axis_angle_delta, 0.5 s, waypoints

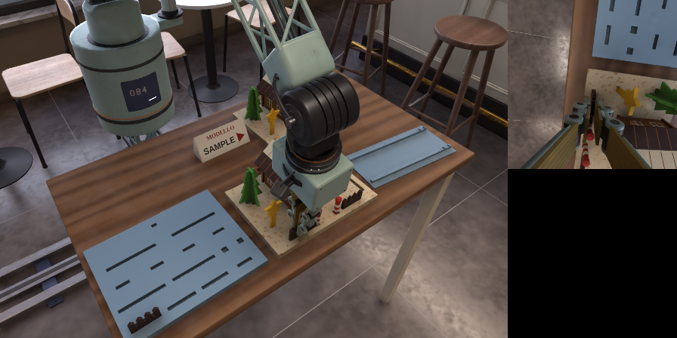R 923 45 59, -12 10 -99, -99 -1 12, 6. Base. Camera 1289 -323 723, -59 40 -70, 57 82 -1

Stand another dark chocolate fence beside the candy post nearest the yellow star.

position: 0.1 -0.3 -0.5; rotation: -0.60 -0.80 0.00 1.4; gripper: 0.0
base: 0.0 0.0 0.0
